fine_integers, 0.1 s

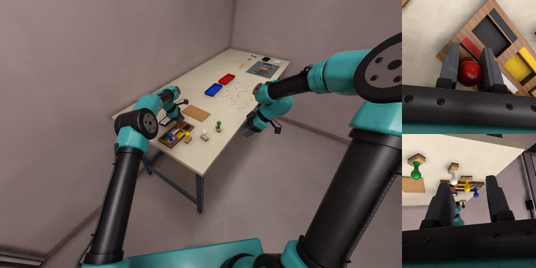R 554 -288 181, 14 47 -87, -96 27 0, 43. L 815 24 47, -5 -48 -87, -99 12 -1, 26. Camera 50 -10 703, 69 -8 -72, -12 -99 0
55375,-28809,18065,-16283,21533,4217,4316,81526,2372,4740,18111,-20387,4784,2616

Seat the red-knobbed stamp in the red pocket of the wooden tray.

55381,-28809,18066,-16284,21532,4217,4316,81518,2368,4733,18163,-20446,4713,4316
